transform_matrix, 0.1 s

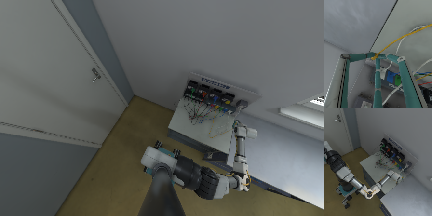R 654 -542 839, 58 -1 -82, 2 100 0, 4, tips 0 -17 197, 2 3 199, -4 2 200. Base. Camera 36 14 1941, 38 18 -91, 41 -91 -1
matrix: -0.818 0.021 0.576 0.654 0.018 1.000 -0.011 -0.542 -0.576 0.002 -0.818 0.839; gripper: 0.004; thumb: 0.000 -0.017 0.197; index: 0.002 0.003 0.199; middle: -0.004 0.002 0.200
base: 0.000 0.000 0.000

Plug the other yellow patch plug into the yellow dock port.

matrix: -0.820 -0.005 0.572 0.620 0.002 1.000 0.012 -0.538 -0.572 0.011 -0.820 0.895; gripper: 0.061; thumb: 0.000 0.016 0.183; index: -0.042 -0.024 0.168; middle: 0.042 -0.024 0.168
